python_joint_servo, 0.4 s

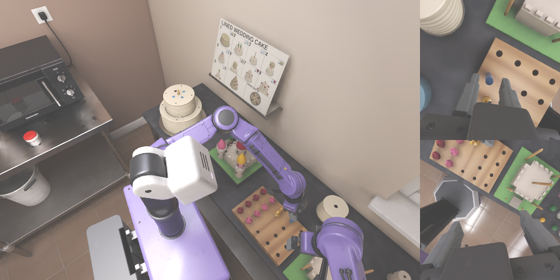R joints 94 64 116 129 -23 -131 64, 372 -198 351, 8 11 -99, 78 -62 0, 94. L joints 105 10 58 87 -62 -50 22, 522 -62 117, 16 -30 -94, -89 -47 0, 34. Torso joints 765. Base. Camera 61 -216 1073, 26 55 -79, 89 -45 -2
right.servo_j([1.642, 1.125, 2.027, 2.244, -0.408, -2.288, 1.118])
right.gripper.move(0.094)
left.servo_j([1.827, 0.174, 1.015, 1.524, -1.089, -0.866, 0.378])
left.gripper.move(0.034)
torso.move(0.765)
base.move(0.000, 0.000, 0.000)

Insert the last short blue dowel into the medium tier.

left.servo_j([1.793, 0.158, 0.993, 1.502, -1.116, -0.831, 0.359])
